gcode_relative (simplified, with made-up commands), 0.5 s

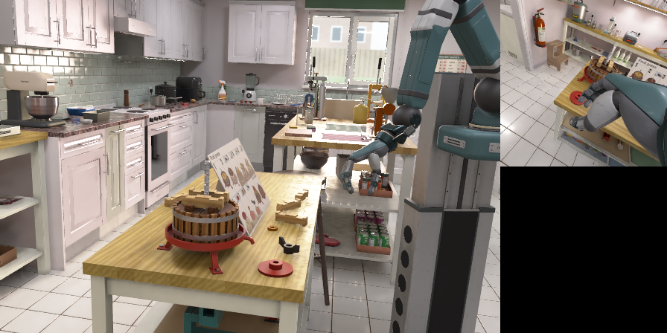R 192 -431 237, 39 -11 -91, -26 -96 0, 34, tips 16 23 125, 21 72 126, 4 71 125. Base. Camera 1297 -863 531, -97 12 -21, 11 99 4

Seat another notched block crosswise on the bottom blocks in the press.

G91 G1 X-0.8 Y-0.8 Z0.2 A0.0 B0.0 C0.0 S33.7
M100 (base) -57.3 -2.5 4.9
